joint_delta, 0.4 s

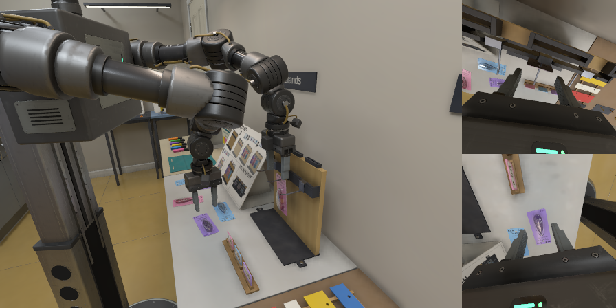R joints 76 -3 -114 104 -71 -19 81, 352 -10 110, 0 0 -100, -91 -42 0, 50. L joints 94 -15 -120 54 -66 20 4, 584 -36 233, 2 0 -100, 37 -93 1, 68. Torso joints 942. Base. Camera 448 -710 543, 0 94 -34, 100 -2 -5

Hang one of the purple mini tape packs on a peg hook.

R465462485432519487474500 L484576641507443548708504 B500500500
